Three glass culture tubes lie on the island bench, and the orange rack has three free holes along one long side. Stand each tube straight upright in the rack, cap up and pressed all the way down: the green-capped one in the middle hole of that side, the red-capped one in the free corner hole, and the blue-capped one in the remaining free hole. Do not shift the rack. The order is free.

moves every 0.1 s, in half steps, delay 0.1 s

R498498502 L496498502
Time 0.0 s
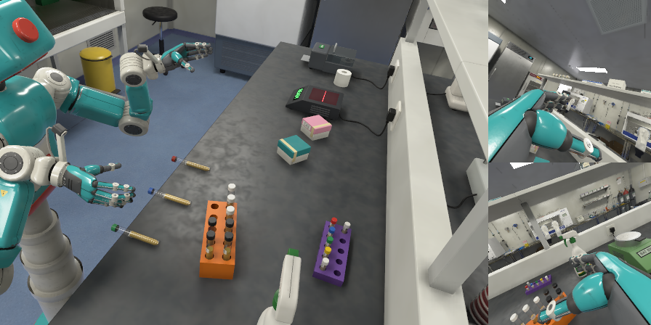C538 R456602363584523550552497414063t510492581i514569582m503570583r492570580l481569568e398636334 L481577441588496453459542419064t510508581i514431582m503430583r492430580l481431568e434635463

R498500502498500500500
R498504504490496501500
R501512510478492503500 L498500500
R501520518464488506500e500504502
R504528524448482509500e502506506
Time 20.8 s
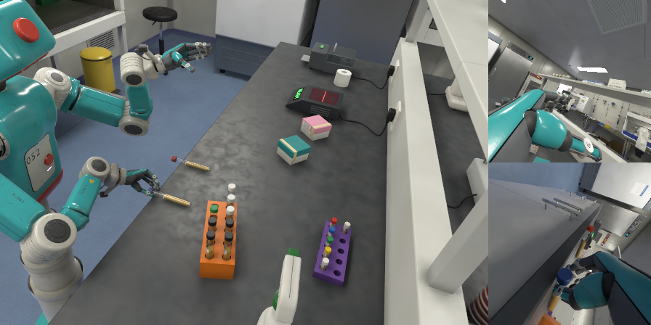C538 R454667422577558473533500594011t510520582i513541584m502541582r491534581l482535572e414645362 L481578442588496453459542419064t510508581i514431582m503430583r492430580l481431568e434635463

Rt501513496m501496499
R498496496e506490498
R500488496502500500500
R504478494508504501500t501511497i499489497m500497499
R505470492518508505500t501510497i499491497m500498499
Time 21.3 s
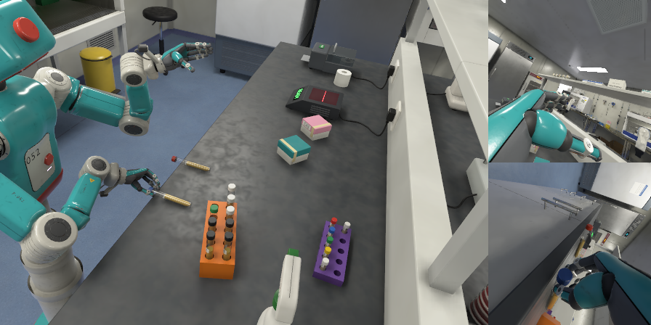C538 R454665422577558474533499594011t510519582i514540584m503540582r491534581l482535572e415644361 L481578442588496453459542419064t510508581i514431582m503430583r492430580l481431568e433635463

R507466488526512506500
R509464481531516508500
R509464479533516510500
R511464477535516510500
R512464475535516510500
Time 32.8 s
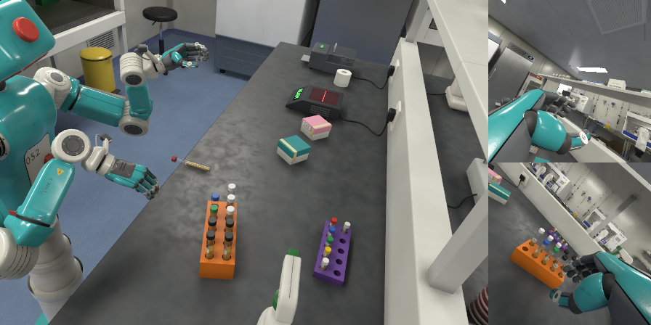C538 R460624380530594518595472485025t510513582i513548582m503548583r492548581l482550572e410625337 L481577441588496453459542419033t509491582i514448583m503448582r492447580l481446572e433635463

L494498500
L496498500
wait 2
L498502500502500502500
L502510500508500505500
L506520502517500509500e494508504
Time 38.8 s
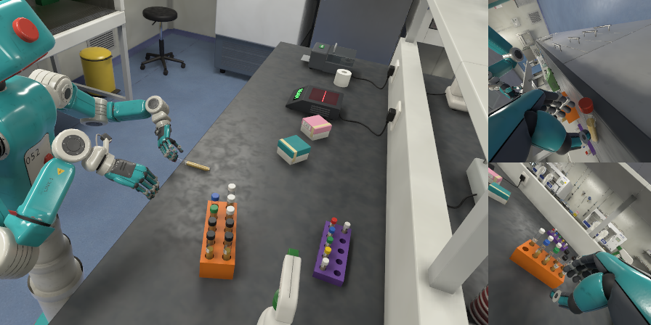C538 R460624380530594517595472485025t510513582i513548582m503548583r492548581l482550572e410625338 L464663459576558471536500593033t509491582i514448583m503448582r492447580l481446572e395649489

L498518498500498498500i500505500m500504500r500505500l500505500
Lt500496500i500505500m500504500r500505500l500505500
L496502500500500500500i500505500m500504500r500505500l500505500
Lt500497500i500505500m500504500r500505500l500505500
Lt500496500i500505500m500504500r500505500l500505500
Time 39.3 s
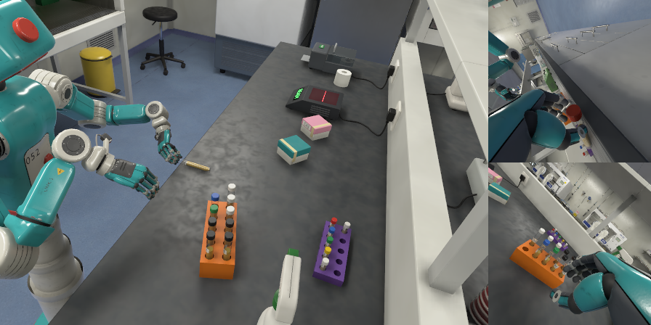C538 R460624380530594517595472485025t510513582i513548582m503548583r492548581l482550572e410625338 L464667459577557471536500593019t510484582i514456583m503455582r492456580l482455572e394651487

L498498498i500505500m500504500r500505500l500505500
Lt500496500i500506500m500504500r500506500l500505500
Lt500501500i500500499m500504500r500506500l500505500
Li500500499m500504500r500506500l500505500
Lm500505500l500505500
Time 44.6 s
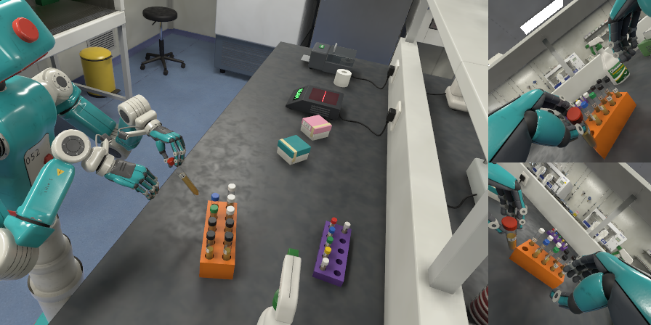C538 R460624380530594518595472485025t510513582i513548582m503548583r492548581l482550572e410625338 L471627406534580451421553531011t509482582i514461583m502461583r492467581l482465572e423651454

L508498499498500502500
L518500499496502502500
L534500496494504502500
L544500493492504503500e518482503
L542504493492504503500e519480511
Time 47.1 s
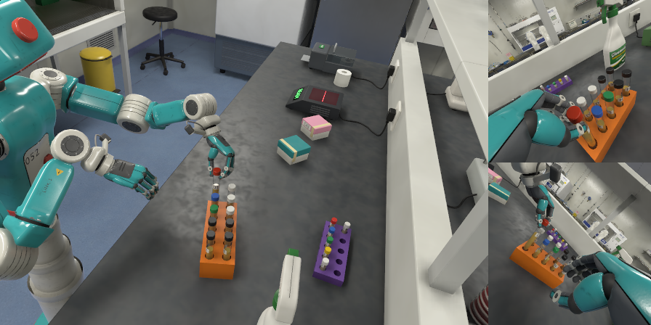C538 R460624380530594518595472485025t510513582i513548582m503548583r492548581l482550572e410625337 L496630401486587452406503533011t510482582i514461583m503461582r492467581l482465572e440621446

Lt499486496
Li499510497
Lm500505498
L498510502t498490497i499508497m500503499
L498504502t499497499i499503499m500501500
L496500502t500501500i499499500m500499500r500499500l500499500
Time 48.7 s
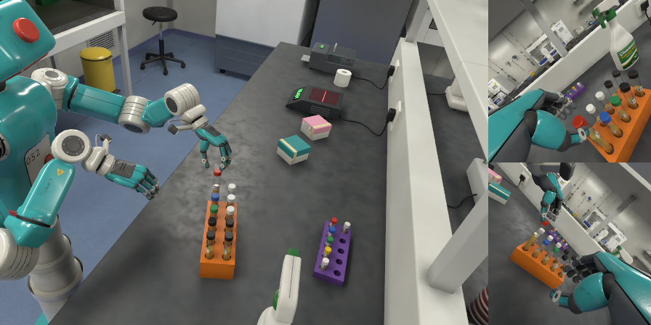C538 R460624380530594518595472485025t510513582i513548582m503548583r492548581l482550572e410625337 L493622400511593466408522531026t510487582i514452583m502452582r492451581l481451572e440623448

L480510497507498490500
L488516499
L494524500500500500500
L496528502
L498540502r500501500
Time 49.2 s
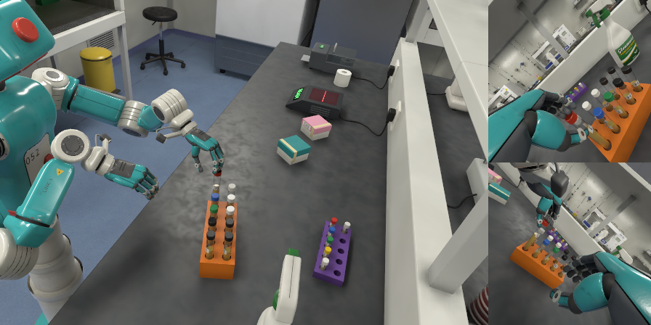C538 R460623380530594518595472485025t510513582i513548582m503548583r492548581l482550572e410625337 L490625400519594470409528531026t510487582i514452583m502450582r492450580l481451572e438627450

L502546502m500503501r500503500
L502548502
L500548502m500505501r499505500
L500542500
L498536500m500506501r499506500
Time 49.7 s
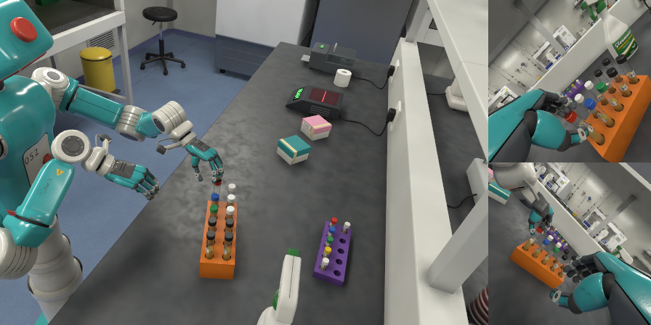C538 R460624380530594518595472485025t510513582i513548582m503548583r492548581l482550572e410625338 L490633400520593470410529531027t510487582i514452583m503449582r492449580l481451572e437632451

R498498502 L498532502
L498528502m500505502r499505500
hold
Lr499503501
hold
Lm499502502
L500514502
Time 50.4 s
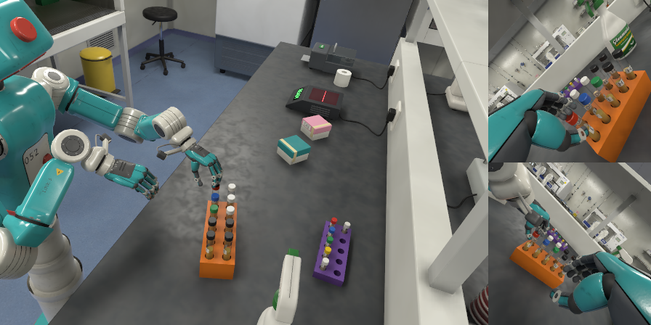C538 R460624380530594518595472485025t510513582i513548582m503548583r492548581l482550572e410625338 L490636400520593470410529531025t510487582i514452583m503452582r492452580l481451572e436634451

L500500502
L498482502
L490464505m499500501r500500499
L477448510t500504500i499495499m500494499r500493500l501495500
L449448523t500510500i499490500m501488499r501487500l501490499
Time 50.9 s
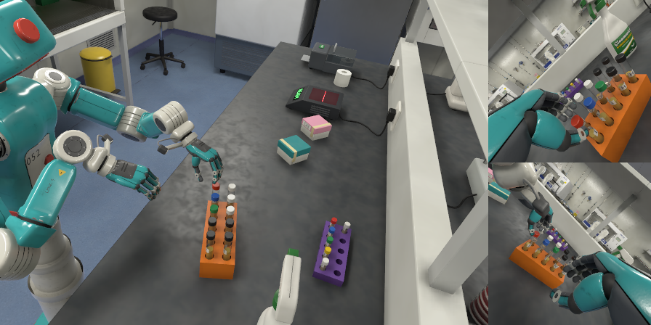C538 R461624380530594518595473485025t510513582i513548582m503548583r492548581l482550572e410625338 L490631400518594470409527531025t510487582i514451583m502454584r491454580l481450572e437632451

L428454535i500491500e498498536
L422468537
L428478535
L446486526500500500500
L465492516
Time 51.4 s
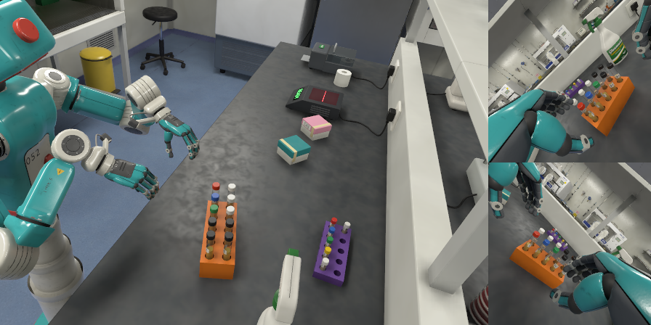C538 R460624380530594518595472485025t510513582i513548582m503548583r492548581l482550572e410625338 L473622408518594470409527531045t510496582i514442583m503442583r492442580l482441571e436632459

L482496507
hold
hold
hold
hold
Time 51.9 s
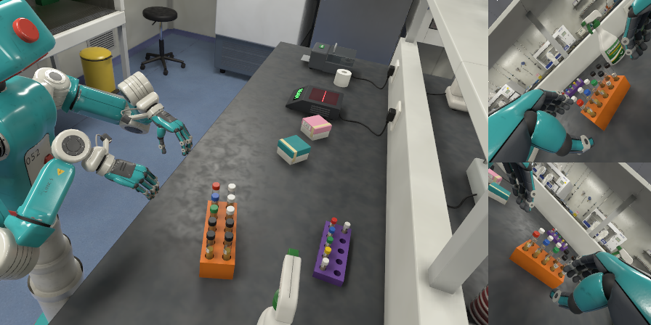C538 R460624380530594518595472485025t510513582i513548582m503548583r492548581l482550572e410625338 L470621410518594470409527531045t510497582i514442583m503442583r492442580l482441571e436632460

hold
hold
hold
hold
hold
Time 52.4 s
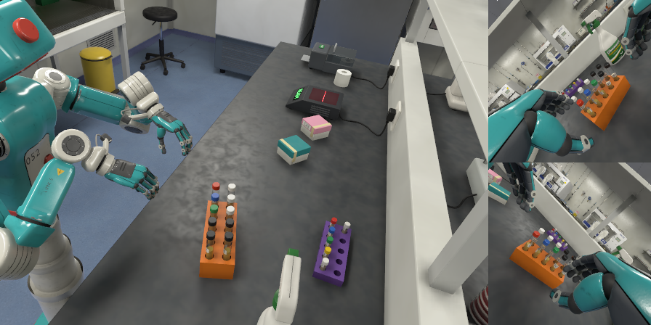C538 R460624380530594518595472485025t510513582i513548582m503548583r492548581l482550572e410625338 L470621410518594470409527531045t510497582i514442583m503442583r492442580l482441571e436632460

done
